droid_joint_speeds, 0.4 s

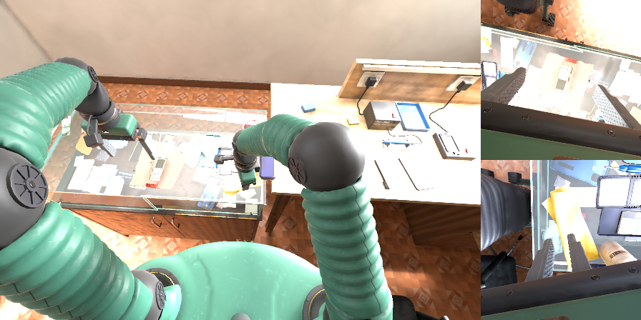R joints -28 39 3 106 -3 36 105, 434 19 1008, 0 0 -100, 95 30 0, 24. L joints 19 10 -3 107 1 63 -23, 412 342 1209, 0 0 -100, 0 100 0, 110. Torso joints 781. Base. Head 5 60. Camera 100 8 1751, 50 4 -86, 8 -100 0

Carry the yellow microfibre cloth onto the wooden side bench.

[-0.04, 0.21, -0.03, -0.05, -0.01, -0.15, 0.02, 0.81, 0.00, 0.00, 0.00, 0.00, 0.00, 0.00, 0.00, 0.00, 0.000, 0.000, 0.000, 0.000, 0.00, 0.00]
